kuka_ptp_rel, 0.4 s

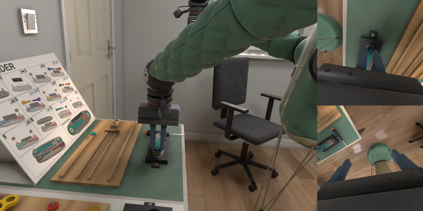R joints 105 22 -79 118 -71 97 -81, 537 84 1114, 0 0 -100, 0 -100 0, 110. L joints -29 114 14 130 96 -64 -27, 552 431 867, 0 0 -100, 96 27 0, 15. Torso joints 565. Base. Camera 359 993 1190, 31 -89 -32, -94 -34 4

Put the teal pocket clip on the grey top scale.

L: PTP_REL {A1 -0.22, A2 0.10, A3 0.08, A4 -0.07, A5 -0.03, A6 0.15, A7 0.03}
L: GRIP(0.0)
